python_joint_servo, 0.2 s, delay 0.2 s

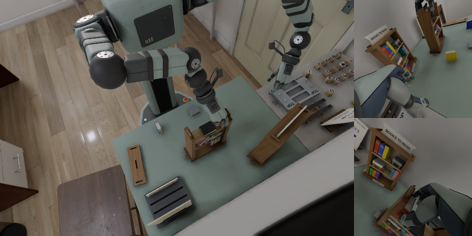R joints 109 5 73 101 65 23 8, 495 65 218, 0 20 -98, 100 2 0, 31, tips 13 9 105, 12 67 105, 5 37 62, -8 34 55. L joints 119 29 -37 91 -65 -18 -46, 439 363 142, -17 -25 -95, -82 57 -1, 38, tips 12 -4 105, 12 -73 105, 6 -36 62, -8 -34 55. Torso joints 778. Base. Camera 748 -182 891, -44 14 -89, 46 88 -9
right.servo_j([1.897, 0.089, 1.283, 1.769, 1.136, 0.399, 0.145])
right.gripper.move(0.031)
right.move_thumb(0.013, 0.009, 0.105)
right.move_index(0.012, 0.067, 0.105)
right.move_middle(0.005, 0.037, 0.062)
right.move_ring(-0.008, 0.034, 0.055)
left.servo_j([2.077, 0.508, -0.648, 1.583, -1.140, -0.312, -0.797])
left.gripper.move(0.038)
left.move_thumb(0.012, -0.004, 0.105)
left.move_index(0.012, -0.073, 0.105)
left.move_middle(0.006, -0.036, 0.062)
left.move_ring(-0.008, -0.034, 0.055)
torso.move(0.778)
base.move(0.000, 0.000, 0.000)

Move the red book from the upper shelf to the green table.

right.gripper.move(0.011)
right.move_thumb(0.013, 0.015, 0.105)
right.move_index(0.012, 0.058, 0.105)
left.move_thumb(0.012, -0.005, 0.105)
left.move_index(0.012, -0.074, 0.105)
